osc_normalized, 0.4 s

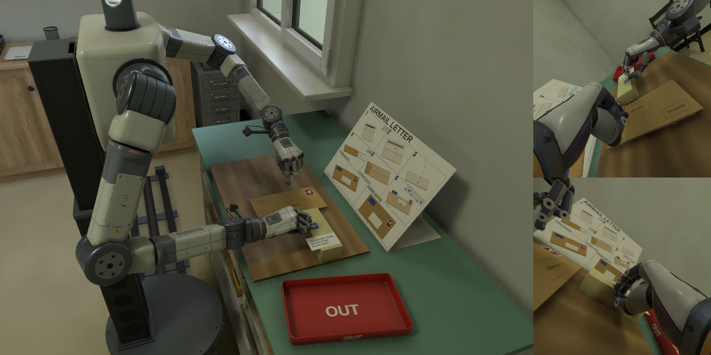R 437 -258 62, 73 0 -68, 68 0 73, 11, tips 15 33 124, 24 59 126, 7 59 126, -10 40 66, -21 39 59. L 467 -63 84, 3 -38 -93, -8 92 -38, 0, tips 21 -44 80, 18 -48 125, 7 -44 74, -10 -40 66, -23 -38 59. Base. Camera 58 -1005 854, 27 76 -60, 95 -32 2

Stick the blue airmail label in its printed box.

[-0.013, 0.003, 0.020, 0.000, 0.000, 0.000, 1.00, 0.001, 0.030, 0.000, -0.002, -0.046, -0.001, 0.000, -0.045, -0.001, 0.000, 0.000, 0.000, 0.000, 0.000, 0.000, 0.000, 0.000, 0.000, 0.000, 0.000, 0.000, 1.00, 0.000, 0.000, 0.000, 0.000, 0.000, 0.000, 0.000, 0.000, 0.000, 0.000, 0.000, 0.000, 0.000, 0.000, 0.000, 0.000, 0.000, 0.000]
